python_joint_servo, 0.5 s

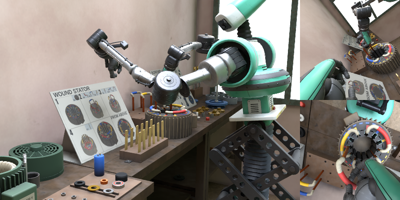R joints 109 18 -96 110 70 -96 -70, 487 -22 984, 87 -32 -37, -36 10 -93, 0, tips 18 35 106, 19 56 108, 7 44 63, -10 42 56, -22 42 51. L joints 63 54 -18 79 111 -100 -57, 513 313 1061, 6 -28 -96, -16 94 -29, 13, tips 18 -27 106, 17 -67 108, 6 -43 74, -10 -40 66, -22 -39 60. Torso joints 219. Base. Camera -332 1619 1250, 46 -87 -18, -88 -47 1
right.servo_j([1.911, 0.312, -1.680, 1.922, 1.221, -1.683, -1.219])
right.gripper.move(0.000)
right.move_thumb(0.018, 0.035, 0.106)
right.move_index(0.019, 0.056, 0.108)
right.move_middle(0.007, 0.044, 0.063)
right.move_ring(-0.010, 0.042, 0.056)
right.move_little(-0.022, 0.042, 0.051)
left.servo_j([1.099, 0.949, -0.319, 1.382, 1.931, -1.753, -0.998])
left.gripper.move(0.013)
left.move_thumb(0.018, -0.027, 0.106)
left.move_index(0.017, -0.067, 0.108)
left.move_middle(0.006, -0.043, 0.074)
left.move_ring(-0.010, -0.040, 0.066)
left.move_little(-0.022, -0.039, 0.060)
torso.move(0.219)
base.move(0.000, 0.000, 0.000)

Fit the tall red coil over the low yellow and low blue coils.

right.servo_j([1.843, 0.303, -1.746, 1.921, 1.137, -1.634, -1.181])
right.move_thumb(0.020, 0.052, 0.096)
right.move_index(0.022, 0.038, 0.095)
left.servo_j([1.098, 0.949, -0.319, 1.383, 1.932, -1.752, -0.997])
left.move_index(0.017, -0.067, 0.107)
left.move_ring(-0.010, -0.040, 0.065)
left.move_little(-0.021, -0.039, 0.059)
